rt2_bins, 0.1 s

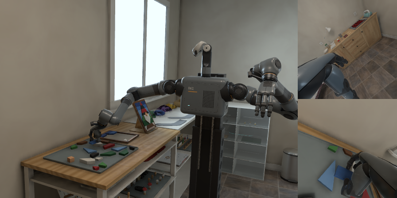R 415 -607 65, 1 -1 -100, -41 -91 1, 14, tips 17 25 107, 26 67 109, 6 44 65, -13 41 58. L 479 370 398, 0 0 -100, -100 0 0, 96, tips 17 13 122, 29 -106 123, 6 -107 125, -18 -107 121. Base. Camera 1663 440 603, -87 -46 -15, -47 88 3

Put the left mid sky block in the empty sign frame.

0 117 128 129 128 128 135 255 128 128 128 128 128 128 128 128 128 128 128 128 128 128 128 128 128 128 0 128 128 128 128 128 128 128 128 128 128 128 128 128 128 128
